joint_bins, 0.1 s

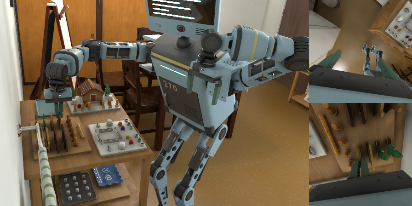R joints 120 30 -97 67 95 -87 -34, 630 -231 67, 1 0 -100, 94 -34 1, 6. L joints 23 126 35 126 -44 90 -132, 316 295 289, 0 0 -100, 0 -100 0, 110. Torso joints 417. Base. Camera 1170 905 740, -64 -64 -43, -73 68 8

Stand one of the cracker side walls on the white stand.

134 127 127 128 134 124 133 16 128 128 128 129 128 127 128 255 129 128 128 128
